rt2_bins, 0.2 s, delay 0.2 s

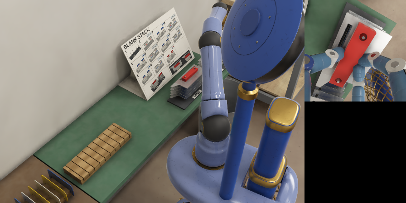R 284 -570 121, 2 -5 -100, -98 22 -3, 15, tips 0 -25 146, 7 8 144, -4 9 140. Base. Camera -226 1026 1379, 34 -63 -70, -88 -47 -1

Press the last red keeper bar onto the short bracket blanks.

0 128 128 123 128 128 128 254 128 128 128 128 128 128 128 128 128 128 128 128
